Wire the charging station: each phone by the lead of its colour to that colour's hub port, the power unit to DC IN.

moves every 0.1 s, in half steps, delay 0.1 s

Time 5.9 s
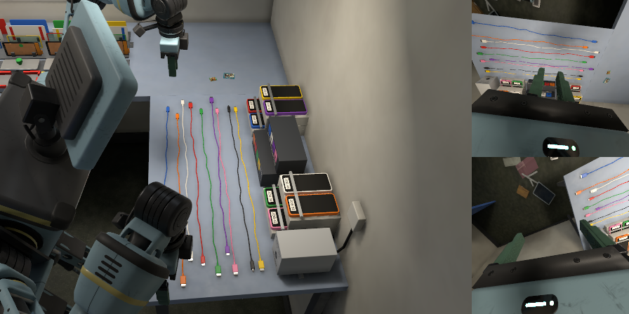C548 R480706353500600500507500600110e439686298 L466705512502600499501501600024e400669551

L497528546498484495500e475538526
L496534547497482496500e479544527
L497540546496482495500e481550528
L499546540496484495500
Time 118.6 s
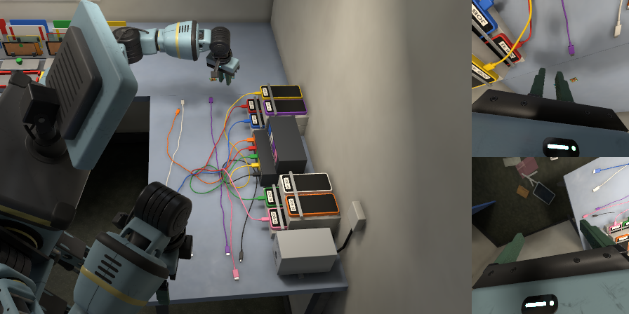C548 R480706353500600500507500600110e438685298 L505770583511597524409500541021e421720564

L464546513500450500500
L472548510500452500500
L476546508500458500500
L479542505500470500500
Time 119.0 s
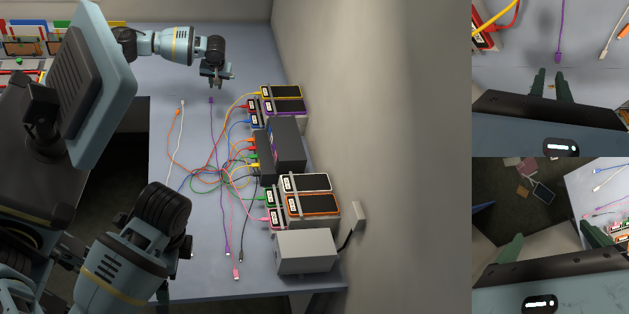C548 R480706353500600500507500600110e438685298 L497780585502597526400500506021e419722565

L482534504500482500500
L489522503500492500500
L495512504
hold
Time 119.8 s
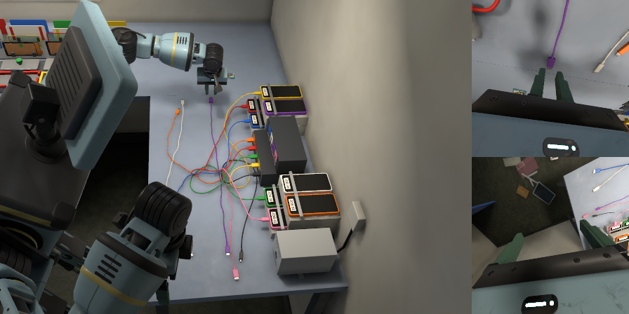C548 R480706353500600500507500600110e438685298 L494788586499597526400500495021e419723565

L499552502
L502536501
L500522500
L500512500500500500479
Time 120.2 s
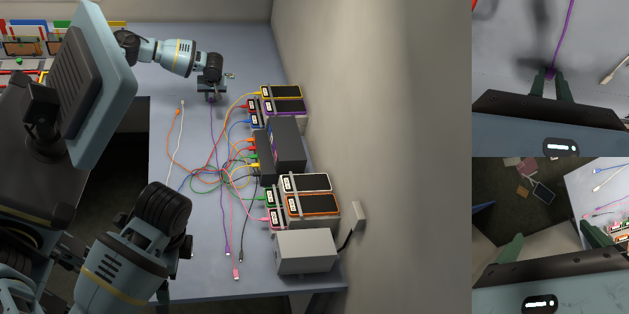C548 R480706353500600500507500600110e438685298 L494797586498597526400500495021e420725564

L500504500
hold
hold
L498500499
L499486497500502500500
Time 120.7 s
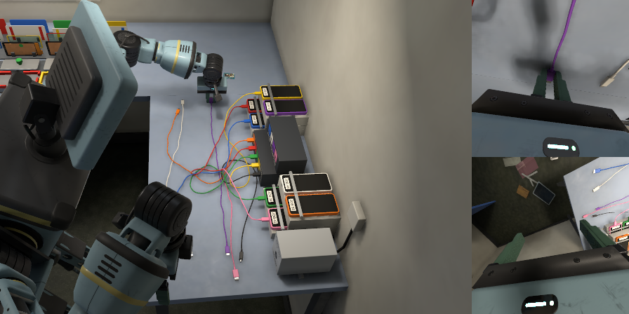C548 R480706353500600500507500600110e438685298 L494797586499597526400500495015e420725564

L502464496500506500500
L506430492500518500500
L508404484500530500500
L514392473500540500500
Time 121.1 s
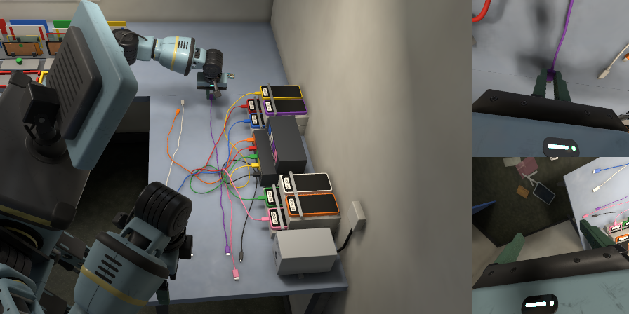C548 R480706353500600500507500600110e438685298 L495787585501597526400500504015e417721565

L521392459499544502500
L535416433499546502500
L546446407500548500500e530494495
L555474391500548500500e541498490
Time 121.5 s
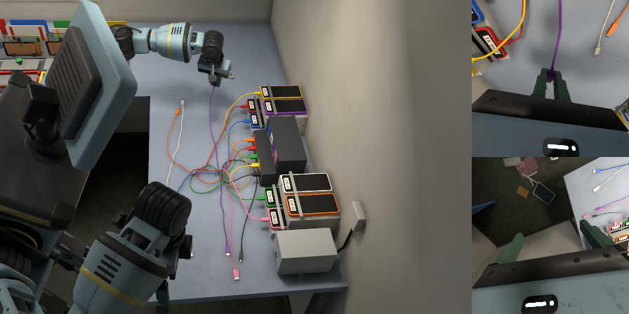C548 R480706353500600500507500600110e438685298 L501766574510597524407500537015e419719565

L557490387500548500500
L556502385499548502500
L556500385497548501500
L556500385498548499500
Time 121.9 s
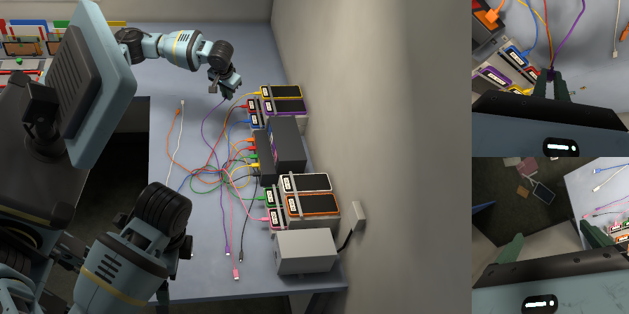C548 R480706353500600500507500600110e438685297 L512764549517597520426499567015e431721561

L556500385500548500500e566504469
L556500385500548500500
L557498386498548499500
L558502388498548499500
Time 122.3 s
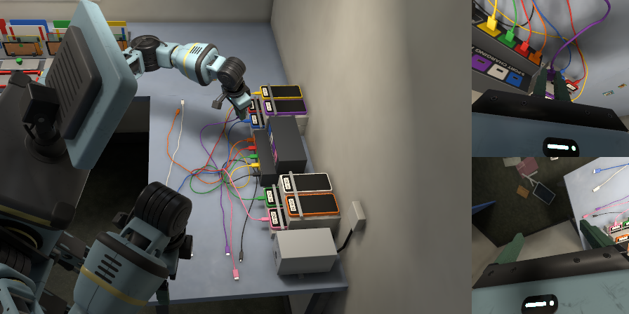C548 R480706353500600500507500600110e438685298 L524764524523597512455500589015e446723553

L557508395500544500500
L553522420500536500500
L548532446500528500500
L536534469499516497500
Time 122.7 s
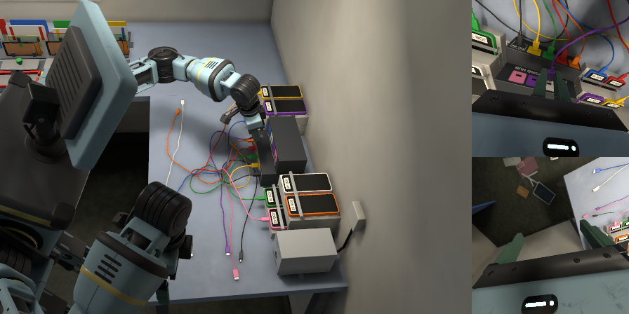C548 R480706353500600500507500600110e438685298 L536767504525597505483500599015e458726542

L523528483499508497500e515502485
L513518493e509500491
L509506500500500500500
hold
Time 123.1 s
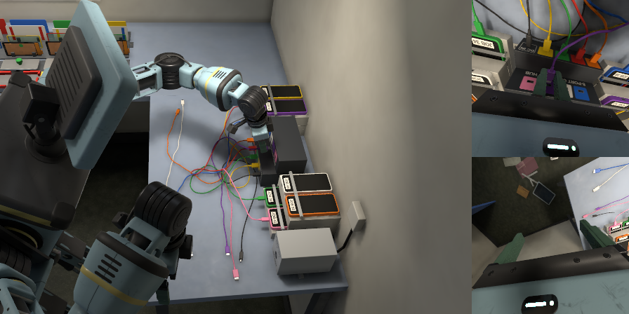C548 R480706353500600500507500600110e438685298 L541772501526597503489500599015e461727540

hold
hold
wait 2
L503500504
L506500505501500498500
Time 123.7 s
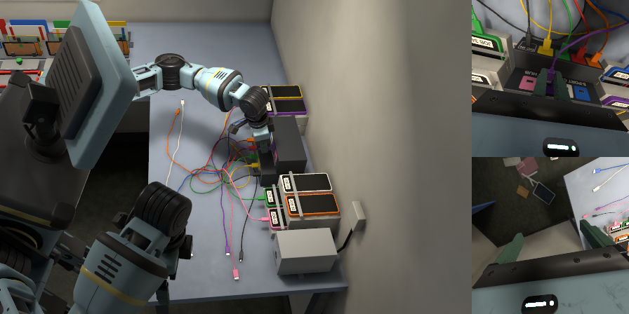C548 R480706353500600500507500600110e438685298 L541772501526597503489500599015e461727540

L509500505
L511502501
L515500501
L520500501499500497500
